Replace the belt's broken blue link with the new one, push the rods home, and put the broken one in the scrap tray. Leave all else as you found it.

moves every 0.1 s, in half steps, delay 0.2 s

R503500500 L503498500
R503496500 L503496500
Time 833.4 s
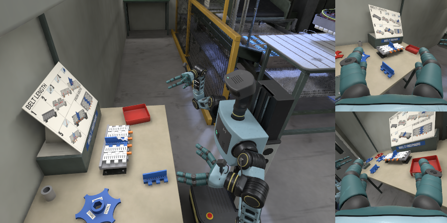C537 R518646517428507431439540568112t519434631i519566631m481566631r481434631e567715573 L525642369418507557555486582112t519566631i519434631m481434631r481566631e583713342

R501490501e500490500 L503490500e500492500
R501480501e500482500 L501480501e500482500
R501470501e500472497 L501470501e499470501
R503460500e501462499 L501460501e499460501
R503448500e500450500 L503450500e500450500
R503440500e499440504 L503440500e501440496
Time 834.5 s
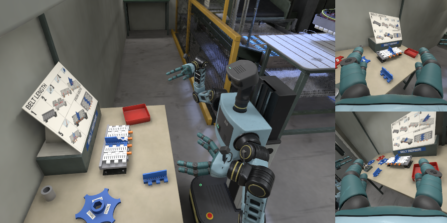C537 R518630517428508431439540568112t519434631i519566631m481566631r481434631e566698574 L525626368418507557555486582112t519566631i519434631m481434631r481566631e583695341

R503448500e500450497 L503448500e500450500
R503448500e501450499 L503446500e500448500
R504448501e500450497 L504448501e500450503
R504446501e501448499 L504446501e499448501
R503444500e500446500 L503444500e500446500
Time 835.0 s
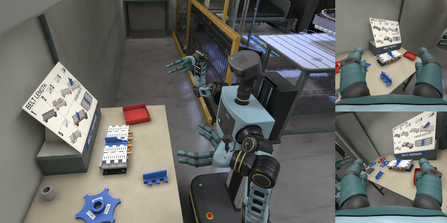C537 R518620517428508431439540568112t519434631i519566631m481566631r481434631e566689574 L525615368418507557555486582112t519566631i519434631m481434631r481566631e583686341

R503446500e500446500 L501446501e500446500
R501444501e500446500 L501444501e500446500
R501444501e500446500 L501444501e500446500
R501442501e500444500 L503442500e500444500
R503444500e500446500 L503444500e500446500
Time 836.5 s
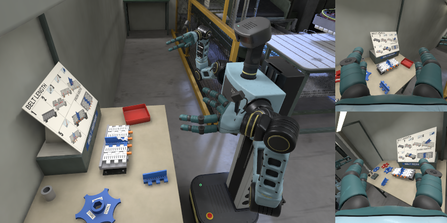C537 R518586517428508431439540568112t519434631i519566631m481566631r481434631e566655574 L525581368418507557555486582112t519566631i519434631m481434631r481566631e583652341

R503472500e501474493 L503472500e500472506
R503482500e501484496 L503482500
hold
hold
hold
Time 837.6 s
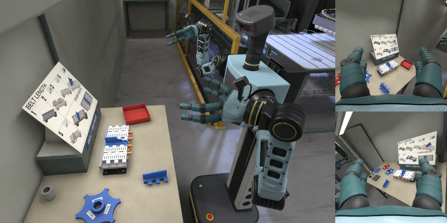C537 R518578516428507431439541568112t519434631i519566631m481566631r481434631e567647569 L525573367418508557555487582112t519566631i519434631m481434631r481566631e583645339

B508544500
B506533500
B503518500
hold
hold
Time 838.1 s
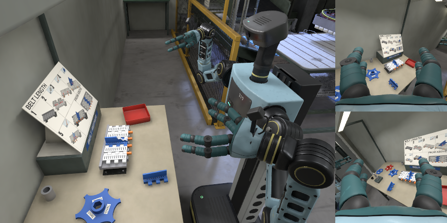C537 R516578487428508431439540568112t519434631i519566631m481566631r481434631e566648545 L523574339418507557555485582112t519566631i519434631m481434631r481566631e582645314

hold
hold
hold
hold
hold
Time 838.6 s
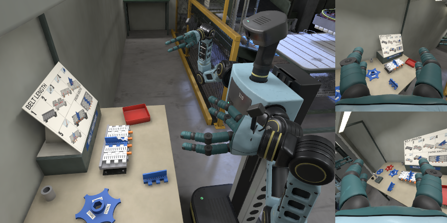C537 R517578490428507431439540568112t519434631i519566631m481566631r481434631e566647545 L524573342418507557555486582112t519566631i519434631m481434631r481566631e582645315

hold
hold
hold
hold
hold
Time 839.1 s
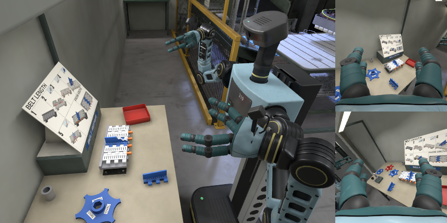C537 R517578489428507431439540568112t519434631i519566631m481566631r481434631e566647545 L524574341418507557555486582112t519566631i519434631m481434631r481566631e582645314

hold
hold
R497500500499498499500
R489502500494496494500e491502495
R477504498491494489500e480504492
R467508494490490485500e471504487
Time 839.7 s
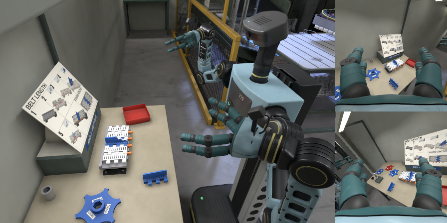C537 R516578489428508431439540568112t519434631i519566631m481566631r481434631e566647545 L524574341418507557555486582112t519566631i519434631m481434631r481566631e582645314

R456514488488488480500e466504484
R444520480485484475500e459504480
R436526469485482469500e451504476
R427534455488480464500e441498472
R421544438491478461500e437498465
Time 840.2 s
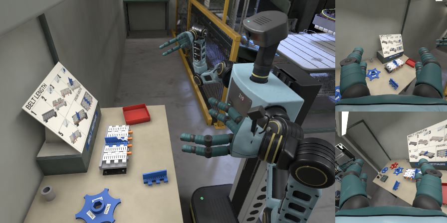C537 R508580487435510425439553559112t519434631i519566631m481566631r481434631e560648543 L524574341418507557555486582112t519566631i519434631m481434631r481566631e582645315

R416556420496478458500e433494461
R417568399502476455500e430488458
R422580382510478452500e428482454
R432594369519478451500
R442608361529480453500
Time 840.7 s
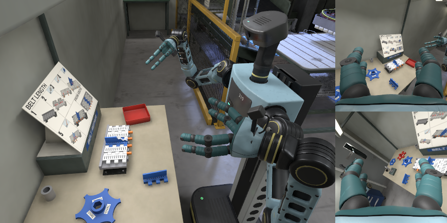C537 R491591473454522414449573546112t519434631i519566631m481566631r481434631e546647535 L524574341418507556555486582112t519566631i519434631m481434631r481566631e582645314

R453622361539484457500e432462449
R463634368546488461500e437456451
R472644385554492466500e441450452
R478650407560496472500e447446455
R482650435563500477500e454446456
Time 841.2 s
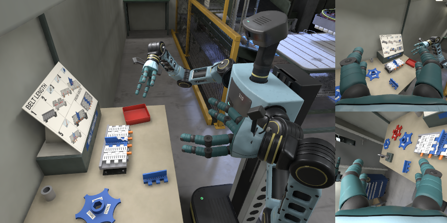C537 R479615444479552417468576556112t519434631i519566631m481566631r481434631e531640525 L523574341418507556555486582112t519566631i519434631m481434631r481566631e582645315

R479646464565506484500e459444459
R477636492566510491500e467446463
R472622518564512497500e471446467
R467606538561512500500e477448469
R464586552557514504500e481452474
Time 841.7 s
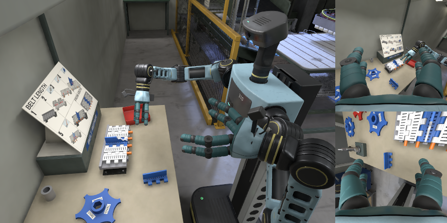C537 R474647430492586449479548585112t519434631i519566631m481566631r481434631e521629515 L524574340418507556555486582112t519566631i519434631m481434631r481566631e582645314

R466566556550514506500e485456478
R469550556541512509500e488466480
R473534549533510509500e491474483
R480520539524506507500e496478490
R489510526516504504500
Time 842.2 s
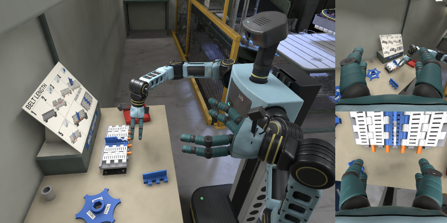C537 R466666440488598487488511599112t519434631i519566631m481566631r481434631e517619510 L524574340418507557555486582112t519566631i519434631m481434631r481566631e582645314

R496504513
hold
hold
hold
hold
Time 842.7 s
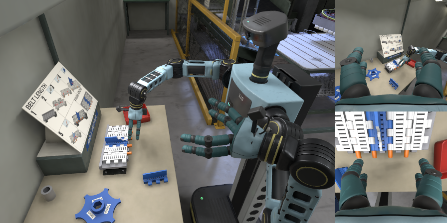C537 R463669445485599499491500600112t519434631i519566631m481566631r481434631e516616509 L524574340418507557555486582112t519566631i519434631m481434631r481566631e582645315

R503498503
R504498504
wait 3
Rt500508500i500492500m500492500r500508500 L492516517497498494500t500492500i500508500m500508500r500492500
R501502501t500512500i500488500m500488500r500512500 L479534530495496487500t500488500i500512500m500512500r500488500
R502504504t500511500i500489500m500489500r500511500 L466554547494494480500t500489500i500512500m500512500r500488500
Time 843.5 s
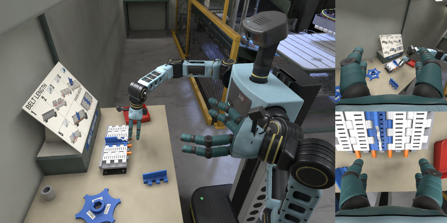C537 R463669446485599499491500600112t519434631i519565631m481565631r481434631e517616509 L524574341418507557555486582112t519566631i519434631m481434631r481566631e582645314

R502506504t500511500i500489500m500489500r500511500 L459568558491492475500t500489500i500511500m500511500r500489500
R502506504t500511500i500489500m500489500r500511500 L456576563489492473500t500489500i500511500m500511500r500489500
R501506501t500511500i500489500m500489500r500511500 L455578565489492473500t500489500i500511500m500511500r500489500
R501506501t500511500i500490500m500490500r500511500 L455578565491492472500t500489500i500511500m500511500r500489500
R501506501t500511500i500489500m500489500r500511500 L452578565491490472500t500489500i500511500m500511500r500489500
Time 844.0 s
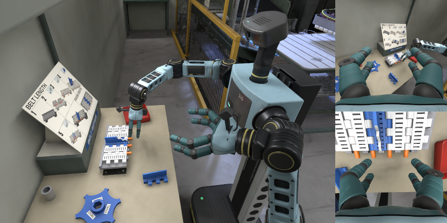C537 R463670446485599499491500600078t519454631i519548632m481548632r481452632e517617509 L515587351417523551548482586078t519546631i519452631m481452631r481548631e584646315

R503506503t500511500i500489500m500489500r500511500 L453578563489490471500t500489500i500511500m500511500r500489500
R503506503t500512500i500489500m500489500r500511500 L453580566489492471500t500488500i500511500m500511500r500489500
R503508503t500512499i500488499m500488499r500512499 L453580566489492471500t500488500i500512500m500512500r500488500e489438473
R501508501i500487499m500487499r500513499 L453580563489490473500t500489500i500512500m500512500r500488500e475440479
R501508501t500506500i500493500m500493500r500506500 L452578562489490473500t500494500i500506500m500506500r500494500e448456494
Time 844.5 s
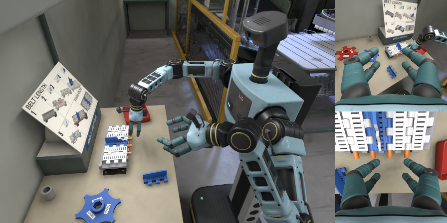C537 R463671446484599499491500600045t519471632i519532632m481532632r481468632e517617509 L504604364422544544539480590045t519529632i519468632m481468632r481532632e587640311

R501508501t500504500i500495500m500495500r500505500 L452578562489490473500t500497499i500506499m500506499r500494499e420484515
R503508503t500501500 L452578562491492472500t500496499i500505499m500505499r500495499
R503506503t500504499i500492498m500492498r500508498 L452578565491492472500t500494498i500509497m500509497r500491497
R501506501t500501499i500497499m500497499r500502499 L452578565489490473500t500499500i500502500m500502500r500498500
R501504501t500505499i500493498m500493498r500506498 L452578568489490473500t500503501
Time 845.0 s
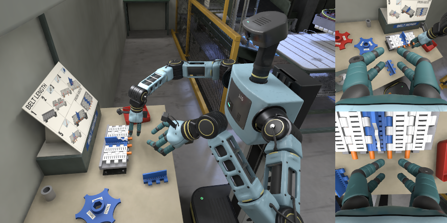C537 R463674446485599499491499600027t519479631i519522631m481522631r481478631e517618509 L494622377430562535528479594024t519519631i519479631m481479631r481521631e575633311

R501504501t500499501i500501501m500501501r500499501 L453580566488490472500
R503504500i500502501m500502501 L455582565488492472500
R503504500 L456584560489492473500
R503504500 L457584556489490473500
R503504503 L463582550489490473500
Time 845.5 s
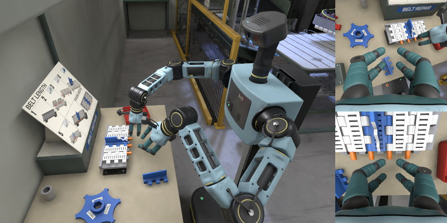C537 R463675446485599499491500600022t519481631i519519631m481519631r481481631e517619509 L483640390443578525518482597024t519520631i519480631m481480631r481520631e556637323

R503504503497502500500 L467580546489490473500
L468580542489492473500
R503502500 L471578539491492475500
R503502500500500500500 L475568532491492478500
L482556524492492482500
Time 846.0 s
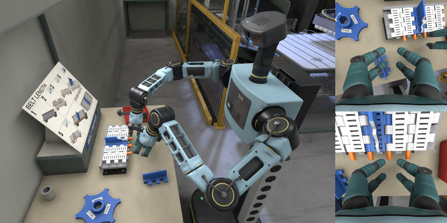C537 R463676446484599498491501600023t519480631i519520631m481520631r481480631e517619509 L475658400459590516508487599024t519520631i519480631m481480631r481520631e545639337

L490534516e487508534
R503500500 L497516509498498496500
hold
hold
hold
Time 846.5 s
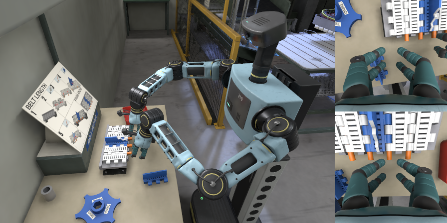C537 R463676446485599498491501600023t519480631i519520631m481520631r481480631e517620509 L472667404468594510503490599024t519520631i519480631m481480631r481520631e540640346

hold
hold
hold
L504498498
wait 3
R500512497503498489500
R497526494504498479500
R497534494502498474500
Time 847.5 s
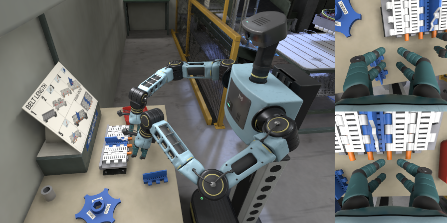C537 R463676446485599498491501600023t519480631i519520631m481520631r481480631e517620509 L473667404468594511503490599024t519520631i519480631m481480631r481520631e541640346

R497534494501498479500
R498528496501498487500
R499524499
R501516499
hold
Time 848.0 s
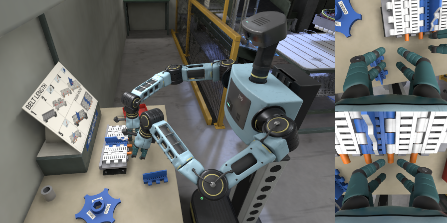C537 R463683445500600500490500599023t519480631i519520631m481520631r481480631e515622501 L472667404468594511503490599024t519520631i519480631m481480631r481520631e541640346

hold
hold
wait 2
Rt500505500i500496500m500496500r500505500
hold
Rt500505500i500496500m500496500r500505500
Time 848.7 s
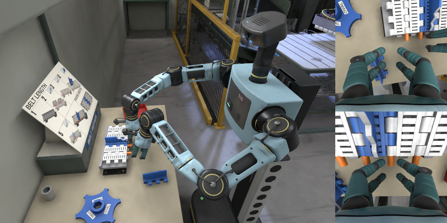C537 R462685445500600500490500599023t519481631i519520631m481520631r481480631e515623500 L473667404468594511503490599024t519520631i519480631m481480631r481520631e541640346

Rt500505500i500496500m500496500r500505500
Rt500505500i500496500m500496500r500505500
Rt500503500i500495500m500496500r500505500
Rt500500499i500501500m500496500r500505500
Rm500496500r500505500
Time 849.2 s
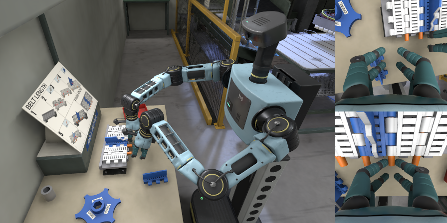C537 R462685445500600500490500599011t519488632i519515631m481514631r481488631e515623500 L473667404468594511503490599024t519520631i519480631m481480631r481520631e541640346

Ri500500499m500496500r500505500
Rm500496500r500504500
Rm500495500
Rm500497500r500501500
Rt500503499i500494498m500495498r500506497
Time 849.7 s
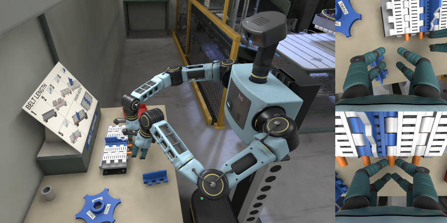C537 R462685445500600500490500599013t519487631i519516631m481508631r481494631e515623500 L473667404468594511503490599024t519520631i519480631m481480631r481520631e541640346

Rt500505498i500491497m500493496r500509495
R506498500
R517498502
R534498505m500493497r500508497
R557498507
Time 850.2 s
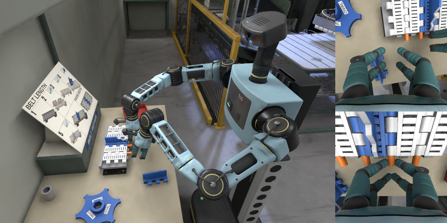C537 R463685445500600500490500599010t519488630i519514631m481507631r481495630e515623500 L472667404468594511503490599024t519520631i519480631m481480631r481520631e541640346

R572498508
R585498509
R588498509
R591498509
R591500509 L502500504
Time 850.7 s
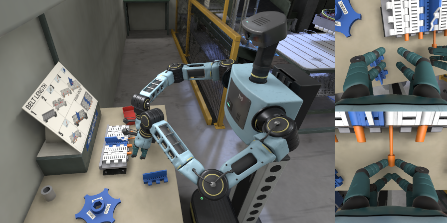C537 R475685446499600500490500599010t519488630i519514631m481507631r481495631e518623509 L473667404468594511503490599024t519520631i519480631m481480631r481520631e541640346

R589500513 L496506530500496500500
R584502522 L491514558503494500500
R561506550 L485522585503490500500
R537510577 L484526598504488501500
R512514597501500496500 L483528605504488501500
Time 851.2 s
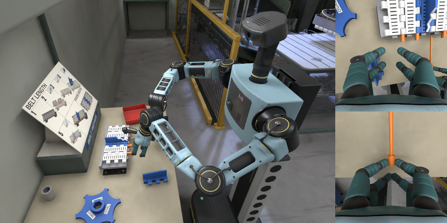C537 R494685449499600500489500599010t519488630i519514631m481507631r481495631e522624520 L471669410468594511501489599024t519520631i519480631m481480631r481520631e539640349

R500514605 L484530601504488501500
R493518603501500496500 L484536584503490503500
R492522595 L484542560
R497536569 L485548533503496503500
R500544541 L486550514
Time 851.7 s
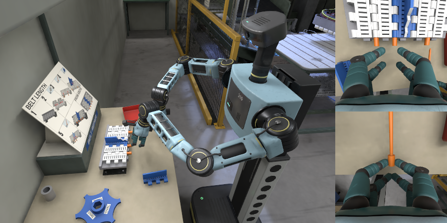C537 R495689472501600500490501599010t519488630i519514631m481507631r481495631e534623537 L467677431467594510492487599024t519520631i519480631m481480631r481520631e535640369

R500544517 L487546502501498501500
R500534506 L491538497e507514515
R503520500500500500500t500501500m500492497 L497524497
Rt500500502i500501503m500497500r500501500
hold
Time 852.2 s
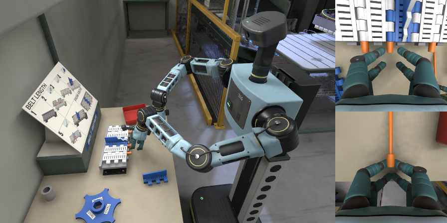C537 R494696477502600500490500599000t519492629i519507628m481507631r481495631e536625539 L464686433467594510491486599024t519520631i519480631m481480631r481520631e535641372

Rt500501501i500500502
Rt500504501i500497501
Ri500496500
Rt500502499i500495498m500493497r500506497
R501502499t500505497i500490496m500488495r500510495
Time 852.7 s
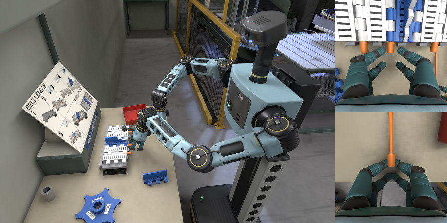C537 R495697477502600500490500599000t519493631i519508631m481508632r481494632e537625539 L464687433466594510491486599024t519520631i519480631m481480631r481520631e536642373

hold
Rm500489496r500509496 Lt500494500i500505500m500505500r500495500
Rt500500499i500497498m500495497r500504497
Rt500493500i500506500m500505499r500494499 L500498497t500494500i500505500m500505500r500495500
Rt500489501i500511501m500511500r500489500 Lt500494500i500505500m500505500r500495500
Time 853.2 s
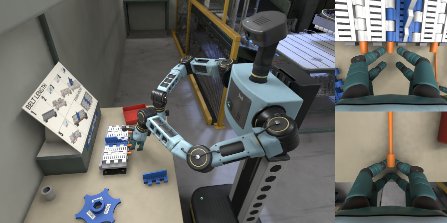C537 R495697477502600500490500599000t519494631i519506631m481506631r481495631e537625539 L464687433466594510491486599019t519517631i519482631m481482631r481518631e536642373

Rt500490501i500512501r500489500 Lt500494500i500505500m500505500r500495500
Rt500492501i500511501 Lt500499500i500501500m500505500r500495500
Rt500494500i500509500 Li500500499m500505500r500495500
Lm500505500r500495500
Rt500497500 Lm500505500r500495500
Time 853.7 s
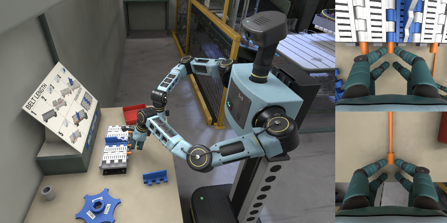C537 R495697477501600500490500599019t519482631i519518631m481517631r481483631e537625539 L464687433466594510491486599012t519513632i519485632m481490631r481510631e536642373

Rt500499500i500501500m500499499r500502500 Lt500497499i500502499m500501499r500499499
Rt500504499i500493499m500494498r500507498 Lt500494498i500507498m500505498r500495498
Rt500506499i500491498m500492497r500508497 Lt500493497i500510497m500507496r500493496
L506500500
R501498499i500494499m500497499 L520500500
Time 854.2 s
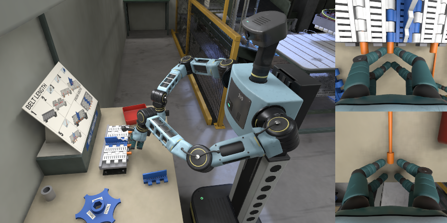C537 R495697477502600500490500599016t519484630i519516630m481512630r481487629e536625539 L464687433466594510491486599010t519511631i519485631m481494630r481506630e536642373

R501490499t500499501i500502501m500502502r500497502 L537498502t500495498
R499462499500500503500t500498501i500504501m500504502r500495502 L560496504
R497432497500500506500i500504501r500495502 L577496507
R493406496500500508500t500498500i500503501m500506501r500495501 L588498506
R487396493499500510500e499460507 L592498508
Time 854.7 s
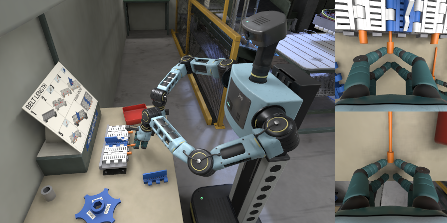C537 R494694477501600500490500599015t519484631i519515630m481512630r481487630e537624539 L470686434466594510491486599009t519511631i519485631m481494630r481506630e537644370

R474396486499500510500 L592500508
R456404474500500511500 L592500505
R431422456499500513500 L589498499e513512471
R412442444499500516500 L580496483e510504460
R399458434498500517500 L550488451e513498443
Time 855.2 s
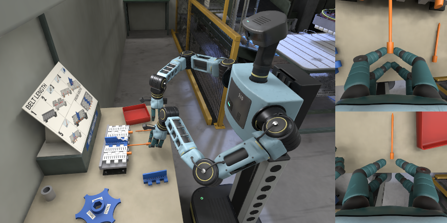C537 R488673475493600499490500599019t519482631i519517631m481517631r481483631e536617539 L489686436466593510491486599009t519511631i519485631m481494630r481506630e541650364

R395468430499500518500 L518482420501500499500
R391472429499500518500 L493476400
R391474429498500520500 L482474392503500500500
R391474429498500520500 L475474387503500500500
R395478427498500520500 L473478386503500500500
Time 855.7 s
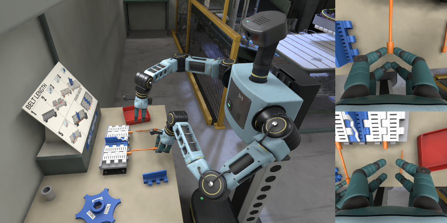C537 R466665461482598498490500599019t519482631i519517631m481517631r481483631e523615525 L496683423466593511491485598009t519511631i519485631m481494630r481506630e545650351

R402488423499500521500 L472480382
R416502420499500521500 L470482380503500500500
R440526421499500521500 L470482380
R464546427499500518500 L470484380503500500500
R483560448 L469484382503500500500
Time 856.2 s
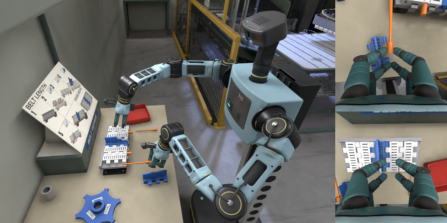C537 R443663443469595497490500599019t519482631i519517631m481517631r481483631e514614499 L489679396466593514491482598009t519511631i519485631m481494630r481506630e554644330

R492564470 L469484382
R500564489 L470482383503500500500
R503558497 L470482386
R503538500 L475484402501498501500
R503520503 L481488424
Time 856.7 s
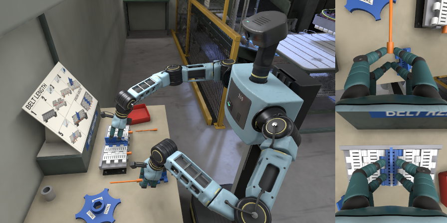C537 R440675436465594497490500599019t519482631i519517631m481517631r481483631e514618492 L482676373466593516491480598009t519511631i519485631m481494630r481506630e561639321

R503506503 L489492456
L497496480
hold
hold
hold
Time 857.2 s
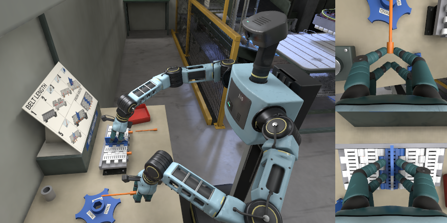C537 R440678436464593496490500599019t519482631i519517631m481517631r481483631e514621492 L479674360466593516491479597009t519511631i519485631m481494630r481506630e565635317

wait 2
L502498504
hold
L502498504
hold
Lt500496499i500510496
hold
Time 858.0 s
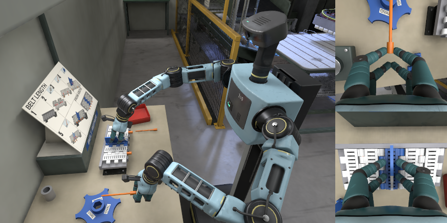C537 R440678436464593497490500599019t519482631i519517631m481517631r481483631e514621492 L479674360466593516491480597009t519511631i519485631m481494630r481506630e565635317

hold
Rt500504500i500496500m500495500r500504500
hold
Ri500496500m500495500
Rt500504500i500496500m500495500r500504500
